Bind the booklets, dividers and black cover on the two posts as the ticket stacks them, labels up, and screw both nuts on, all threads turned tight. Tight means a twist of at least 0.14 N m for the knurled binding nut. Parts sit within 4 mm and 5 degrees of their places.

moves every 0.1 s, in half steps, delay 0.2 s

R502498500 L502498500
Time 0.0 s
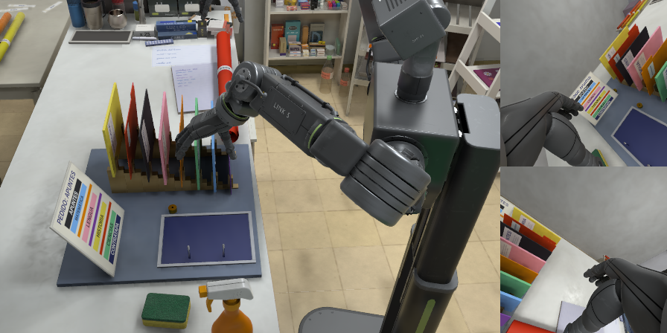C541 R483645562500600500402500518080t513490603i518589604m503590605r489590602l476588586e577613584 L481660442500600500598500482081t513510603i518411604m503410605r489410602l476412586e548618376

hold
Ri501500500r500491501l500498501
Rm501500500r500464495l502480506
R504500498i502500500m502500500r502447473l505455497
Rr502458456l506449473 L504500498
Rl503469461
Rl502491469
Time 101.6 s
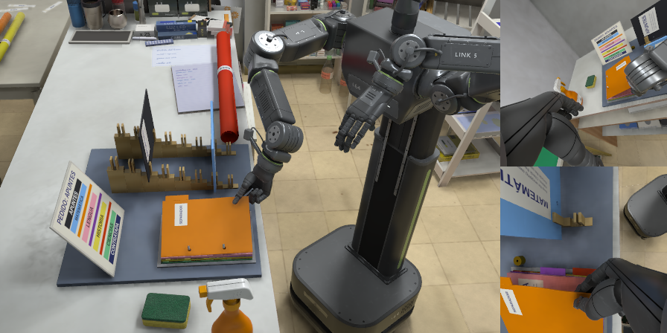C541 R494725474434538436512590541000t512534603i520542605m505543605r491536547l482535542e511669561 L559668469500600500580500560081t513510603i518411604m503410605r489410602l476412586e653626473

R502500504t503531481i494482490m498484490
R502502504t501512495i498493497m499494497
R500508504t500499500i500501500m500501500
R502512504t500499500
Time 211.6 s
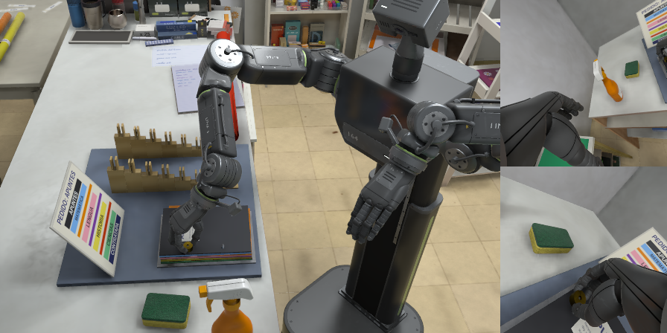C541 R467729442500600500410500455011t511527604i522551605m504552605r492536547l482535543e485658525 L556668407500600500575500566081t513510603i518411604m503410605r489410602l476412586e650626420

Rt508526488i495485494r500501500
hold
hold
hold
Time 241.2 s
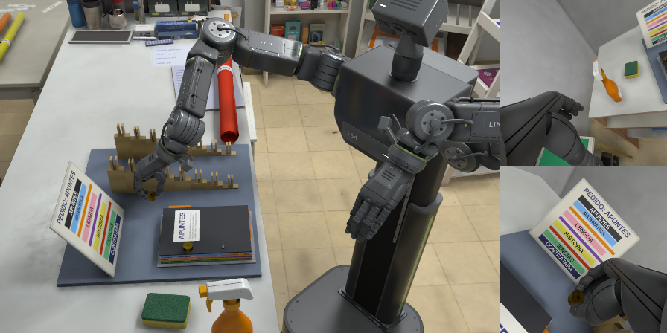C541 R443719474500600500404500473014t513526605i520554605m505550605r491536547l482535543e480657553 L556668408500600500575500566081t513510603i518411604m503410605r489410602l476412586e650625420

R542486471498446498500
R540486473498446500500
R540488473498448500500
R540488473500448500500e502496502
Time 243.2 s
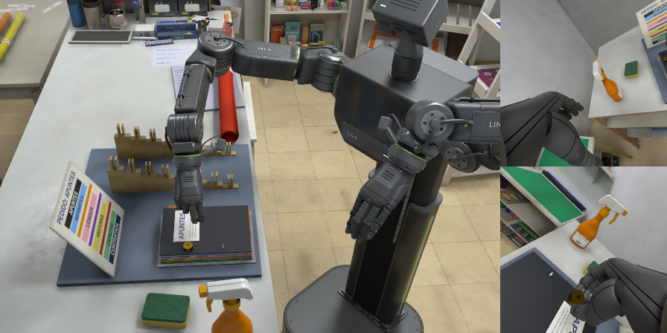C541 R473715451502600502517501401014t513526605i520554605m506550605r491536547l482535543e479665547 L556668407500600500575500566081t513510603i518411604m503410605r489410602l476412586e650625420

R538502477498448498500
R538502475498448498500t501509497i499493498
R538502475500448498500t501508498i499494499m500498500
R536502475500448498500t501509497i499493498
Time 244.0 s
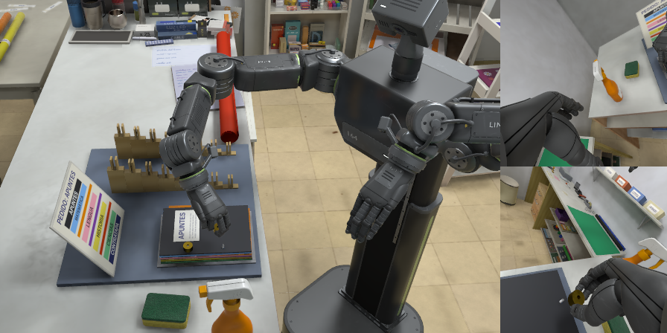C541 R485717443503600503568500426014t512526604i520554605m505550605r491536547l482535543e480671530 L556668407500600500575500566081t513510603i518411604m503410605r489410602l476412586e650625420

R508516499
hold
hold
hold
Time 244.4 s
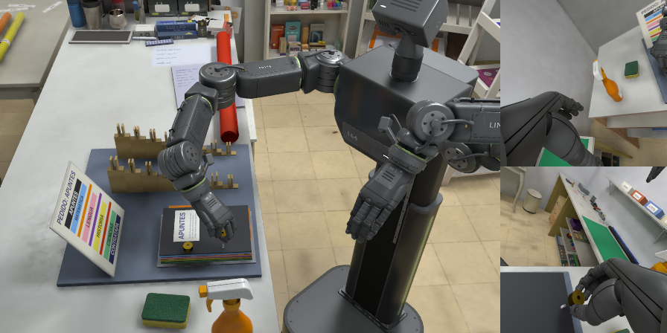C541 R486719442503600503576500436014t512526605i520554605m505550605r491536547l482535543e482674526 L556668407500600500575500566081t513510603i518411604m503410605r489410602l476412586e650625420

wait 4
R500498504
hold
hold
hold
R502510502e502500498
R502520504
R502528504
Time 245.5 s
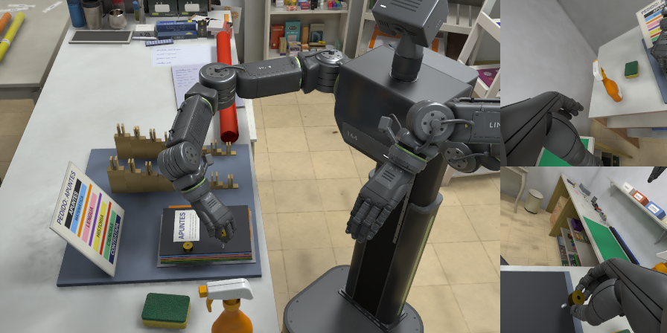C541 R486720442503600503577500436014t512526605i520554605m505550605r491536547l482535543e482674526 L556668407500600500575500566081t513510603i518411604m503410605r489410602l476412586e650626420

R500528502
R500526502
R502522502
R502518504
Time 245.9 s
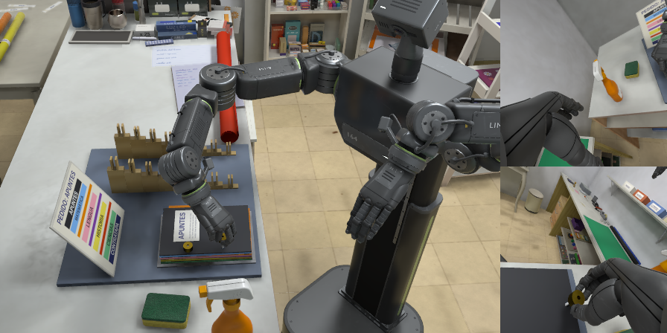C541 R486724442503600503577500436014t512526605i520554605m505550605r491536547l482535543e482676526 L556668407500600500575500566081t513510603i518411604m503410605r489410602l476412586e650626420

R502514504
R502514502
R502514502
hold
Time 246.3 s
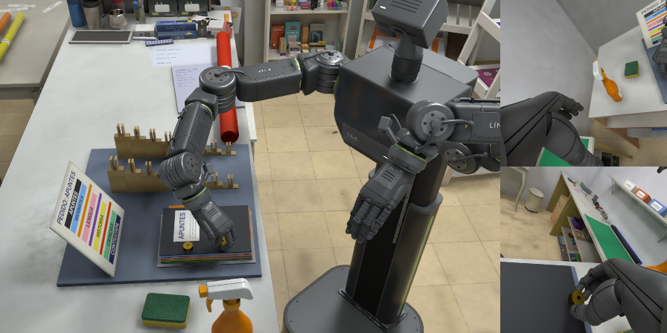C541 R486727443503600503577500436014t512526605i520554605m505550605r491536547l482535543e482677526 L556668407500600500575500566081t513510603i518411604m503410605r489410602l476412586e650626420

hold
hold
Rt502507498i499495499m500499500
Rt501502500i500498500
Rt500499500i500501500m500501500
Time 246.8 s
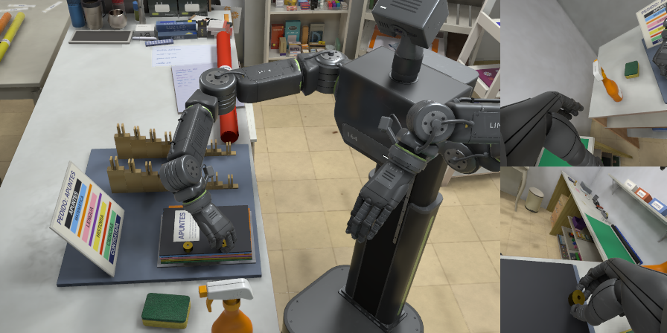C541 R486729442503600503577500436016t512524605i520555606m505552605r491536547l482535543e482678526 L556668407500600500575500566081t513510603i518411604m503410605r489410602l476412586e650626420

Rt500499500i500501500m500501500
Rt500498500i500502500m500502500
Rt500497500i500502500m500503500
Rt500495500i500505500m500507500r500499501l500500501
Ri500503500r500498503l501498502
Rt501498500i500501500r500499505l501498504
Rl500499503
Rr500500502l500500502
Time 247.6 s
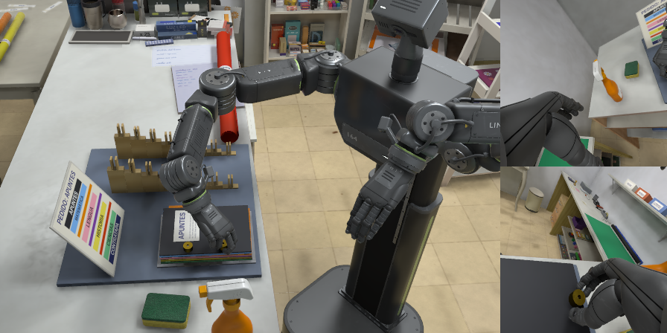C541 R486729442503600503577500436026t512520605i520560606m505558605r491534549l482534544e482678526 L556668407500600500575500566081t513510603i518411604m503410605r489410602l476412586e650626420

R504498504496500504500r500500502l500500501
R505498506494500505500t500504500i500496500m500497500r500499504l501500503
R505500506494510505500t500506500i500494500m500495500
R503502506496526504500t500506500i500494500m500495500r500500502
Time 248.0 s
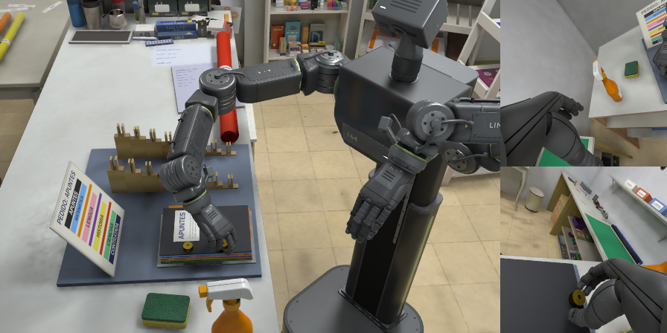C541 R486729442502600502576500436026t513520605i520559606m505559605r492534553l482533547e481678527 L556668407500600500575500566081t513510603i518411604m503410605r489410602l476412586e650626420

R502502504498556502500t500503499i500498499m500498499l500500501e489480541
R502502504500586500500t501507498i499496499m500497499r500500499l500500499
R502500504500608500500t502511497i499494498m500496498r500500497l500500498e492438548
R502500504498618500500t502511497m500496498
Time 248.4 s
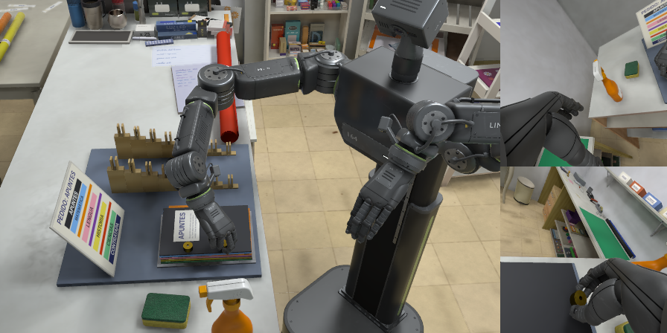C541 R486729443499600501563501423017t512524605i520554605m505554605r492534555l482533550e480675533 L556668407500600500575500566081t513510603i518411604m503410605r489410602l476412586e650625420

R504500504498620500500i499493498m500496498l501500498
R504500502496618498500i499492498m500496499r500500498l501501498e508444499
R504498502496620498500i499493498r500500498
R502498500496630500500r500500498l500500498
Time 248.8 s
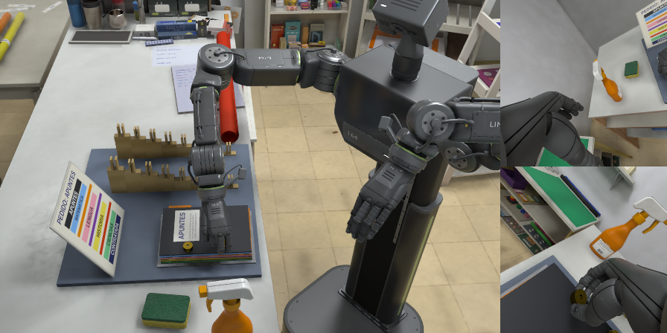C541 R486729443499600502505502400014t512526604i520554605m505553604r492534553l482533547e480663537 L556668408500600500575500566081t513510603i518411604m503410605r489410602l476412586e650625420

R502498500496640502500
R502498498496648504500m500495498r500500498l500500498e527494410
R502498498498650504500e549464386
R502498500500652504500e575436366
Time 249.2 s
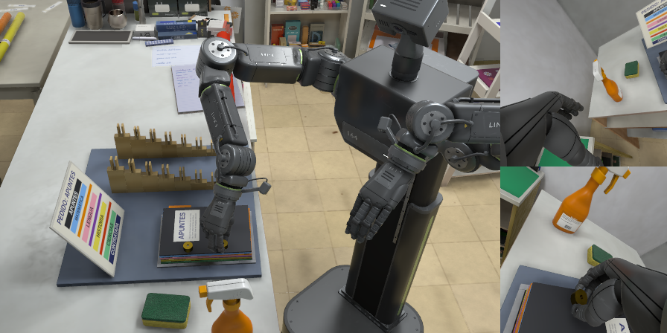C541 R487729443501600501439502421014t511526604i520554605m505553605r492533550l482533545e482661530 L556668408500600500575500566081t513510603i518411604m503410605r489410602l476412586e650625420

R500498500502650504500t504511497m500496499r500501498l500501499e598426360
R500498500502642504500e607438366
R500498500502628504500e599462388
R500496500500600502500e581478416
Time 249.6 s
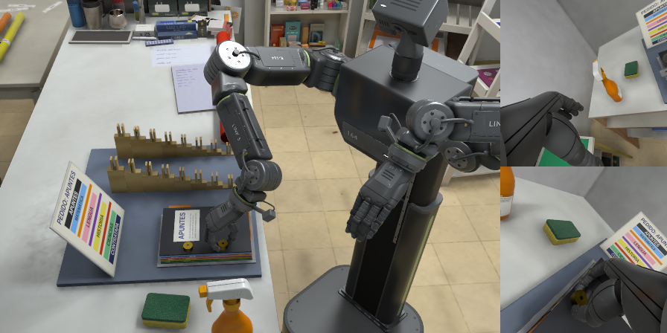C541 R487729443502600500402502480014t511526604i520553605m505552604r492534549l482534544e490653515 L556668408500600500575500566081t513510603i518411604m503410605r489410602l476412586e650625420

R500496500500570502500e559492441
R500496500500540500500
hold
hold
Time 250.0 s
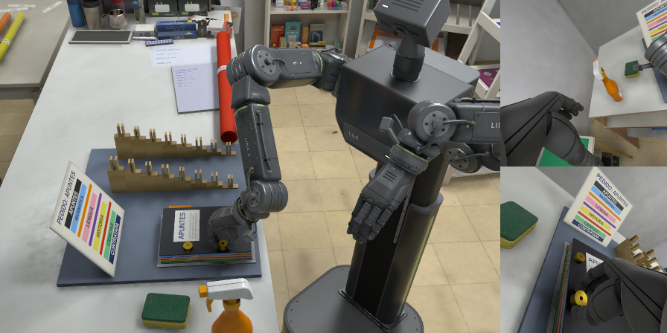C541 R487729443500600499409500542014t511525604i520552605m505551605r492534548l482535543e505648499 L556668407500600500575500566081t513510603i518411604m503410605r489410602l476412586e650625420

R500498502t506513497r500501499
hold
hold
R500496502502490500500t504509498i499497499m500498499
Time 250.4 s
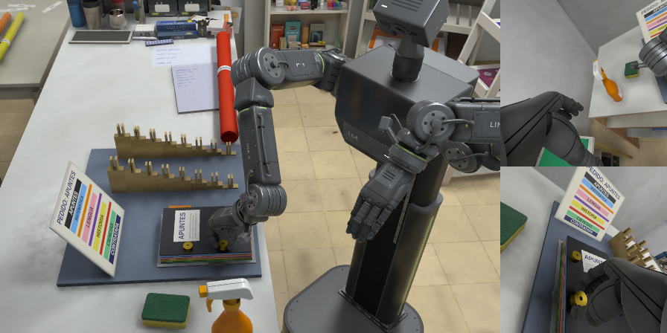C541 R487729443500600499411500546014t512525605i520552605m505551605r492535547l482535543e506648498 L556668407500600500575500566081t513510603i518411604m503410605r489410602l476412586e650625420

R500494502502474500500t501503500i500499500m500499500
R500494502500444500500t499499500i500501500m500501500e490472527
R500494502500414498500t500499500i500501500m500502500e468474552
R502498504500386498500t500499499i500502500m500503500e431498583
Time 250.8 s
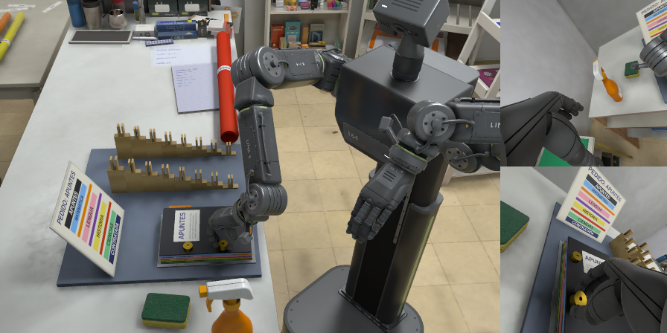C541 R486729443499600500408499539016t512523605i520553605m505551605r492535547l482535543e505646500 L556668407500600500575500566081t513510603i518411604m503410605r489410602l476412586e650625420

R504496504500368498500t500499499i500503500m500503500e409522609
R504498504500356498500t500497499i500504500m500505500r500500501l500500501e400546624
R502496504498352500500i500504500r500499505l500499503
R502498504498350500500t500499500m500503500r500499504l500499502e428552621
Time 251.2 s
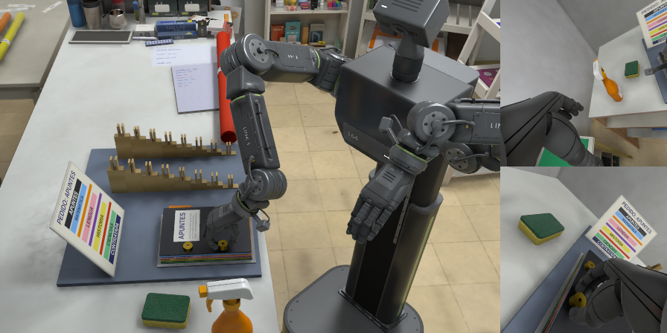C541 R486729443501600501402501479021t512521604i520555605m505555605r492535547l482535543e493647515 L556668407500600500575500566081t513510603i518411604m503410605r489410602l476412586e650625420

R502498504498352500500t501500500l500499504
R502496504498362500500r500500502
R500496502496374500500l501499503
R498496498494382500500r500500502l501499502e472568542
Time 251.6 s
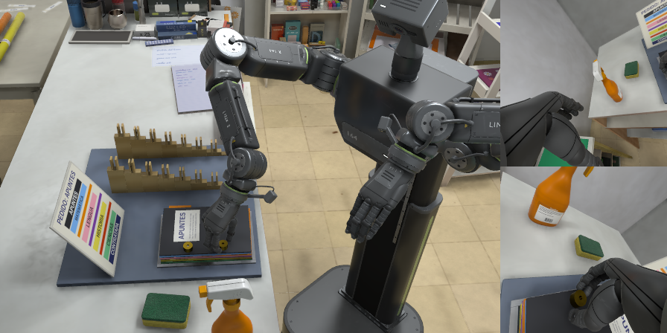C541 R487729443501600502449503414027t512519604i520558605m505558605r492534551l482533547e484653531 L556668407500600500575500566081t513510603i518411604m503410605r489410602l476412586e650626420

R496496496494382500500l500500501e470612528
R496496500494380498500r500500502l500500501
R498496504496378498500
R500498504496380496500r500500502
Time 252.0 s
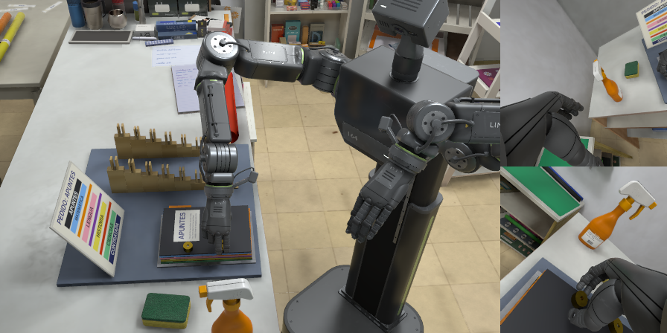C541 R487729443499600502512503401027t513519604i520559605m505559605r492534553l482533549e480666536 L556668407500600500575500566081t513510603i518411604m503410605r489410602l476412586e650625420

R504498502494400496500
R506498500496426498500t500502500i500499500m500499500
R504498502496466500500t500504500i500496500m500496500
R502498502498502500500t500504500
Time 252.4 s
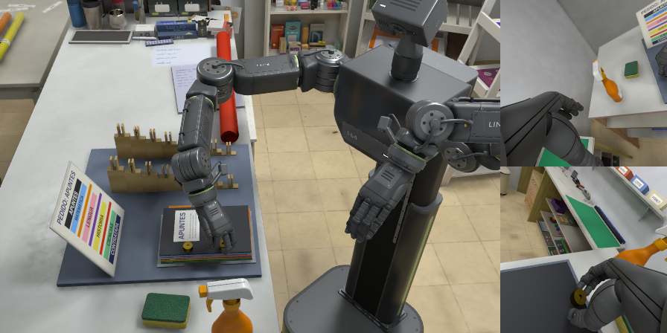C541 R486729443500600501567501426027t513519604i520559605m505559605r492534555l482532550e480677530 L556668407500600500575500566081t513510603i518411604m503410605r489410602l476412586e650625420

R500498504500544500500t500504500i500496500m500496500e494480528 Le494500500
R500498504500580500500t500501500i500499500m500499500
R500500504500604502500t500505499i499498499m500498499r500500499
R502498504500618500500t501515495i499493498m500493497r500500497l500501498e499420534
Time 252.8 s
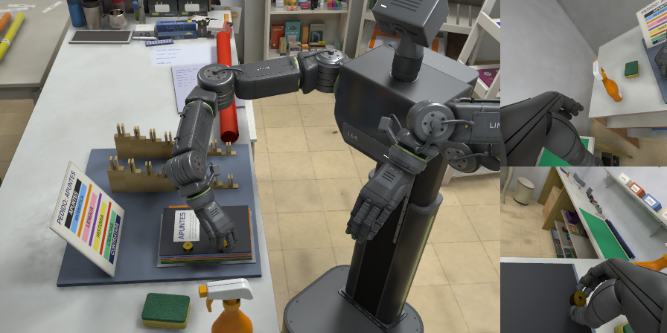C541 R486729443500600500564500424018t513524604i520555605m505555605r492534555l482532550e480675533 L556668407500600500575500566081t513510603i518411604m503410605r489410602l476412586e650625420

R504498504498620500500t502524491i498488496m500488495l501500498
R504498502496620500500t502524490i498486496m500488495l501500498e508440501
R504498502496620500500t502524490i498485495m499487495r500500498l501500498
R502498500496628500500r500500498
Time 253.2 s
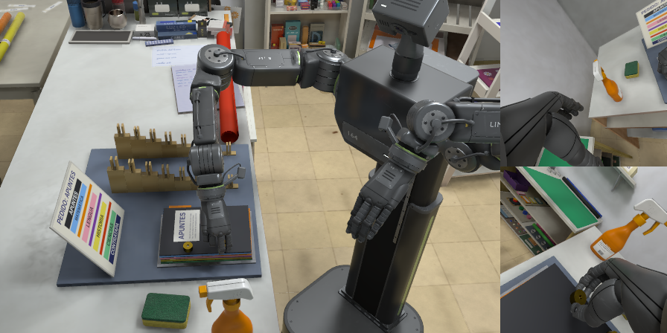C541 R486729443499600502507502400014t513528603i520555605m505554604r492534553l482533548e480663537 L556668407500600500575500566081t513510603i518411604m503410605r489410602l476412586e650625420

R500498500496640500500i497486495r500500498l500500498
R500498500496646502500t504521491i497487496m501489495r500500498l500500498e525494416
R500498500498650504500t504518493i497490497m501492497r499500498e545466389
R500498500500650504500t503515494i498491497m501494497r499500498l500501498e571438369
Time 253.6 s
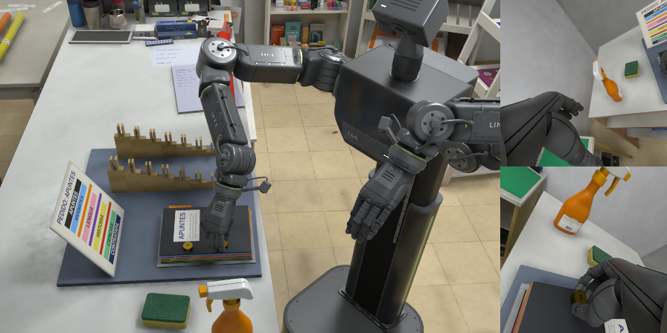C541 R487729443501600502440502420012t512528603i521554605m504552604r492534551l483533546e482661530 L556668408500600500575500566081t513510603i518411604m503410605r489410602l476412586e650625420

R500498500500650504500t502513496i498492498m500496498r500501498e594426361
R500498502502642504500t501511497i498494498m500497499e605434368
R498496502502630504500i498494498r500501499l500501499e602456386
R498496502500602504500t502512496e585474413
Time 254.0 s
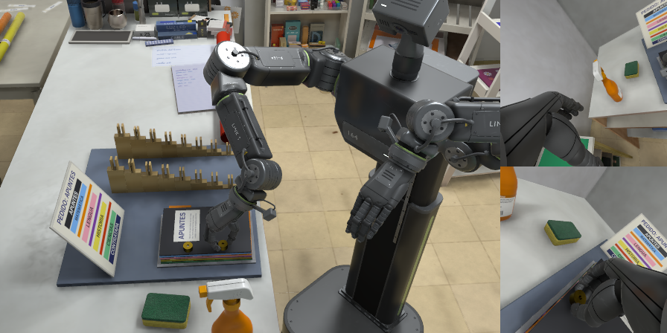C541 R487729443502600500401502489013t513526604i521553605m505552604r492535548l482534544e494651510 L556668408500600500575500566081t513510603i518411604m503410605r489410602l476412586e650625420

R498496502500570502500t502510497i499496499m500498499e563484441
R500496504500530500500t501504499i500499500m500499500
R500496504500494500500t501500500i500501500m500501500l500499501
R500498504500452500500t501499500i500502500
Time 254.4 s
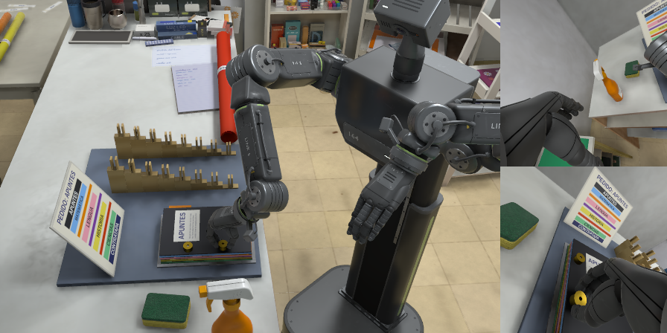C541 R487729443500600500409500541014t511525604i520553605m504552604r492535548l482535543e505647499 L556668407500600500575500566081t513510603i518411604m503410605r489410602l476412586e650625420

R500498504500416500500t501499500i500503500m500502500
R502500504500386498500t501499500i500503500m500503500e435498579
R504500504500368498500t500499500i500503500m500504500e407526609
R504500504500356498500e397548626
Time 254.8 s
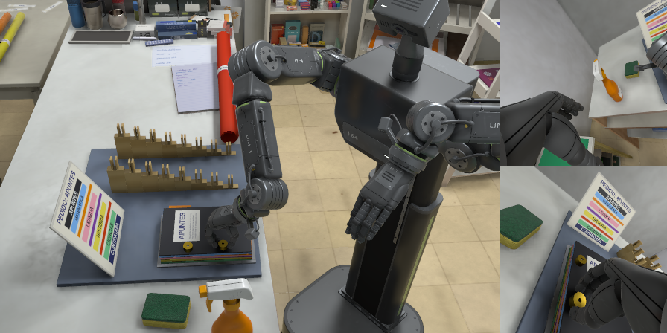C541 R486728443500600500401500515020t512521604i520555605m504553605r492535548l482534544e501644505 L556668407500600500575500566081t513510603i518411604m503410605r489410602l476412586e650625420

R502496504498352500500t500499500r500500501
R502496504498350500500i500501500m500502500r500500503l500500502e428552621
R502496504498352500500t500499500m501502500r500499503
R502498504496360500500r500498503
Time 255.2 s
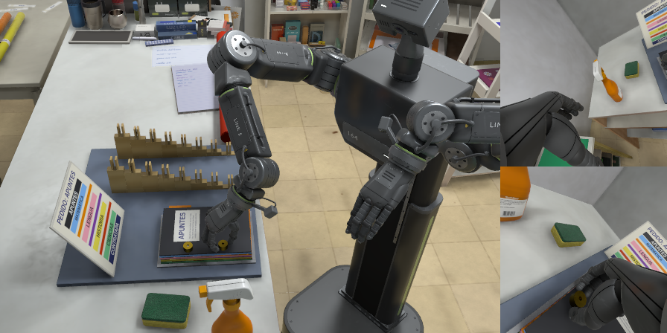C541 R486729443501600501419502442024t512521604i520558605m504557605r492535548l482534544e487650524 L556668407500600500575500566081t513510603i518411604m503410605r489410602l476412586e650625420

R500496502496370500500t500499500r500498503l501498503e473542556
R498496498494378500500e470580544
R496494498494380500500r500500502l501499502e471614532
R496496500494378498500i500501500l500500501
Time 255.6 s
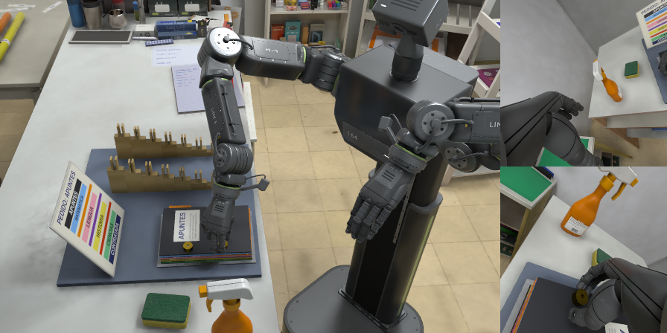C541 R487729444500600503482503402026t512520604i520558605m505559605r492533552l482532547e482657535 L556668407500600500575500566081t513510603i518411604m503410605r489410602l476412586e650625420

R498498504494376496500r500500501
R502496502494380496500r500500501l500500501
R504496500494402496500
R504498500496432498500t500503500i500499500m500498500r500501501l500501501
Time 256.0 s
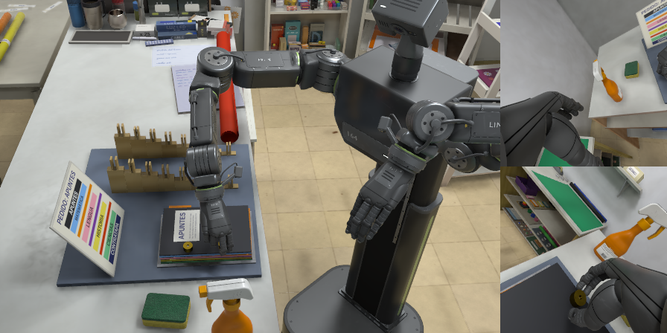C541 R486729443499600502546502411026t512520604i520559605m505559605r492533554l482532549e479674534 L556668408500600500575500566081t513510603i518411604m503410605r489410602l476412586e650626420

R504498502498470500500t500505500i500497500m500496500r500501501
R502500504498506500500e498492502
R500498504500548502500t500504500i500496500m500496500e492480529
R500498504500584502500t500499500
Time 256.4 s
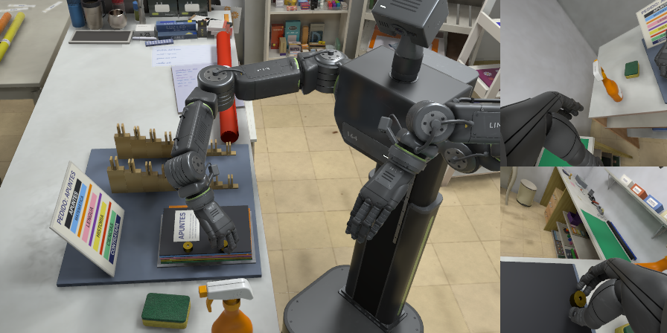C541 R487729443500600500573500432021t512523604i520558605m505556605r492534555l482533550e480678530 L556668407500600500575500566081t513510603i518411604m503410605r489410602l476412586e650625420

R502500504500606502500t501500500i500501501m500500501e492442548
R502498502498618500500t501511497i499497499m500495498r500500499
R504498504498622500500t502522492i498491497m499490496r500500497l501500498
R504498504496622498500t503527488i498486495m499487494e508444499
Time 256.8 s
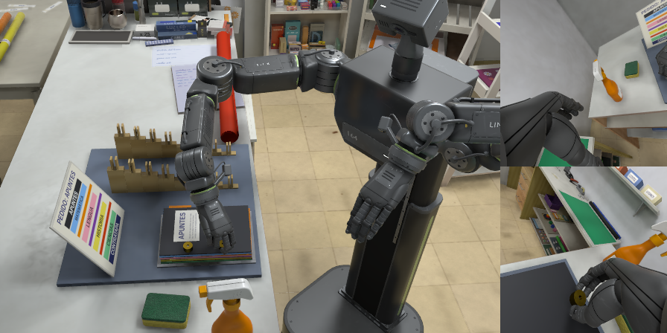C541 R486729443499600502537502407019t513524604i520556605m505555606r492534555l482533550e479670537 L556668407500600500575500566081t513510603i518411604m503410605r489410602l476412586e650625420

R504496502496624498500t503525489
R502496500496634500500i498485495m500487494r500500498l500500498
R502496498496642502500r500500498e518490433
R500496498496648504500t502522490i497486496m500488495r500500498l500500498e530484408
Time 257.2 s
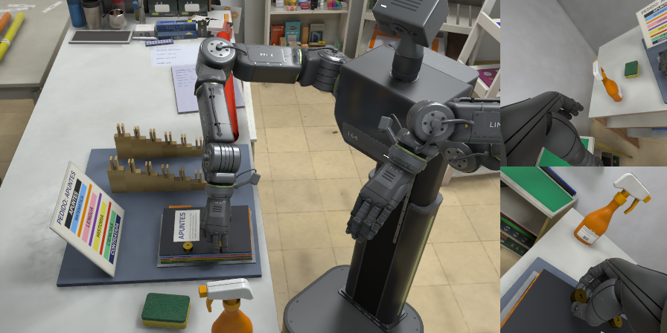C541 R487729444501600502471503404013t513529603i521555605m504553605r492534553l483533548e480662535 L556668407500600500575500566081t513510603i518411604m503410605r489410602l476412586e650625420

R502496498498650504500t502521491i497488496m500490496r500500498l501501498e552458384
R500496498498652504500t502518493i498490497m500492497r500500498e577434368
R498498500500650504500t502516495i498492498m501495498r500500498l500501498e598426362
R498496502502642504500t501513495i498494498m501496498r500501498e607436370
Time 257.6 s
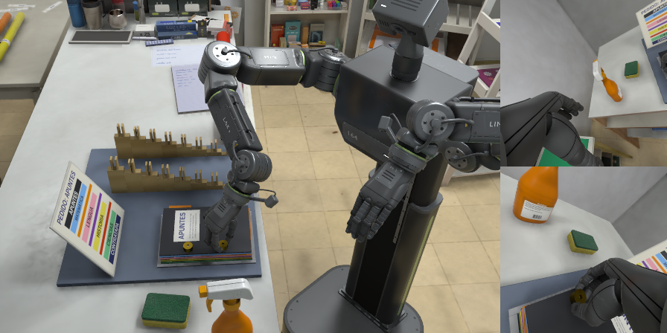C541 R487729443502600501411502454013t513528604i520555605m504552604r492534550l483534545e487656520 L556668408500600500575500566081t513510603i518411604m503410605r489410602l476412586e650625420

R498496502502624504500t501512497i498495499m501497499e599460392
R498496502500596502500t502511497i499496499m500498499l500501499e579478420
R498496502500566502500t504514496i500495499m500497499r499501499e557490446
Rt505514496i500496499
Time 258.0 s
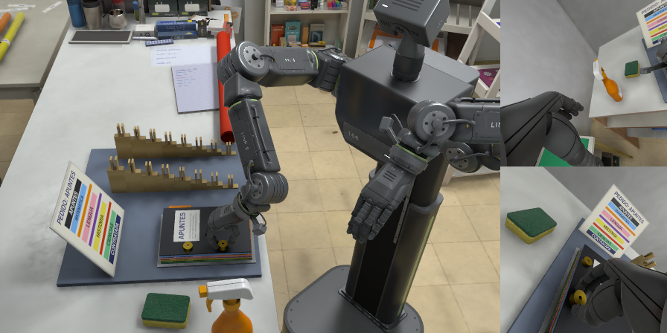C541 R487729443500600500403500526014t510526604i519554605m506552604r492535548l482534544e502648502 L557668407500600500575500566081t513510603i518411604m503410605r489410602l476412586e650625420

R500496502500518500500t506513496i500497499m500498499
Rt506512496i499498499r500501499
Rt506511497m500499499
R498498502t505512496m500498499
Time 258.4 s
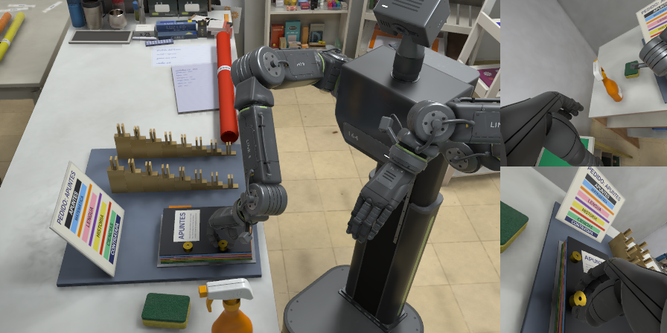C541 R487729443500600500411500546014t510526604i520553605m505552605r491535547l482535543e506647498 L556668407500600500575500566081t513510603i518411604m503410605r489410602l476412586e650625420

Rt506517494i499495498m499496498
R498498502500498500500t504513496i500496499m500497499
R498498504500486500500t501503500i500499500m500499500
R498496504500468498500t500499500i500501500m501501500
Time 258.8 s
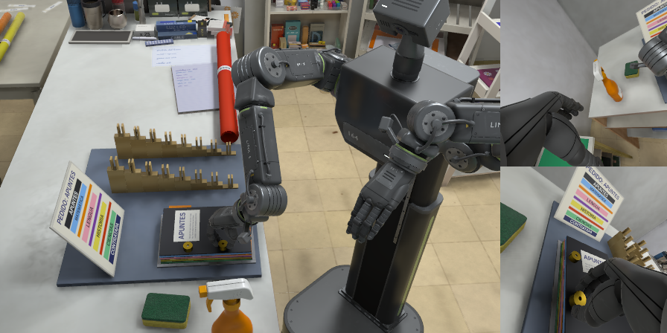C541 R487729443500600500411500546014t511526604i519554604m505552604r492536547l482535543e506647498 L556668407500600500575500566081t513510603i518411604m503410605r489410602l476412586e650625420

R498498504500438498500t500499500i500502500m500502500
R500500504502408498500t501499499i500503500m500503500e461480555
R504500504502382498500t501499499i500503500m500503500e427506586
R506498504500364498500m500503500e404532613
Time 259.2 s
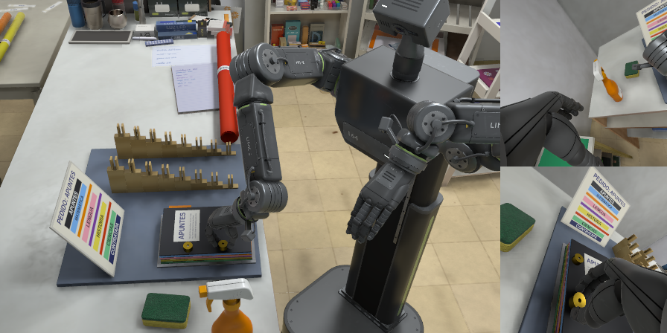C541 R486729443500600500404500527020t510521605i519555605m505553604r492536547l482535543e503644503 L556668407500600500575500566081t513510603i518411604m503410605r489410602l476412586e650625420

R504498504498354498500e401546626
R502496504498350500500t500499500m500502500r500500501l500500501e415550626
R502496504498350500500r500499503l500499503e432550617
R504498504498352500500t501499501i500501501m500502501r500497504l500499502
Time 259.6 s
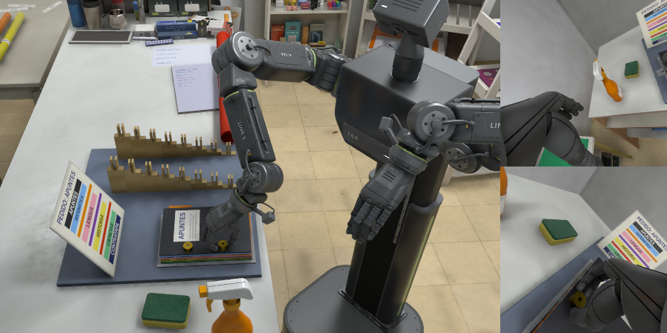C541 R486729443501600501410501456023t511521604i519557605m505557604r492536547l482535543e489649521 L556668407500600500575500566081t513510603i518411604m503410605r489410602l476412586e650625420

R502498504498362500500r500499505l500498504
R500496500496372500500l500500503e474546552
R498494498494378500500r500500502e470588542
R496494498494380500500r500500502l500500501e472622528
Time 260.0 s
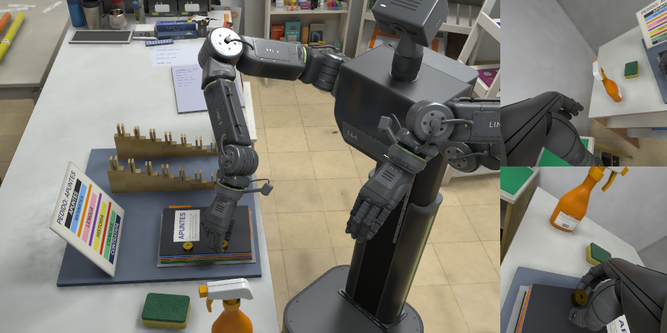C541 R487729444501600503468503405026t512520605i519559606m505559605r492534552l482533547e483655534 L556668407500600500575500566081t513510603i518411604m503410605r489410602l476412586e650625420

R496496502494378498500l500500501
R498498504494376496500r500500502
R502498502494384496500
R504496500494406496500l501500501e512542449
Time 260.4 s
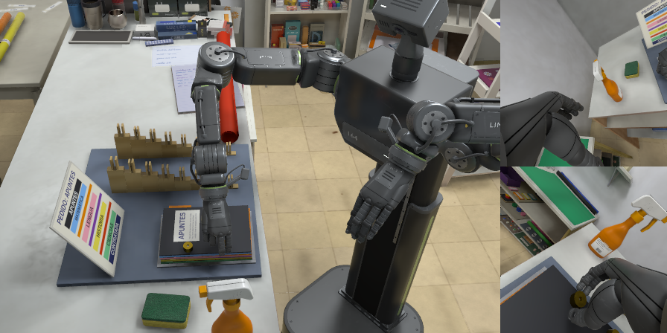C541 R486729443498600503533503406026t512520605i519559606m505559605r492534554l481534548e479672536 L556668407500600500575500566081t513510603i518411604m503410605r489410602l476412586e650625420

R504496500496438498500t500505500i501495500m500496500l501499501
R504498502498478500500t500506500i501494500m500495500l501499501
R502500504500516500500t500502500i500498500m500499500
R500500504500556500500t501510497i499495498m500495498
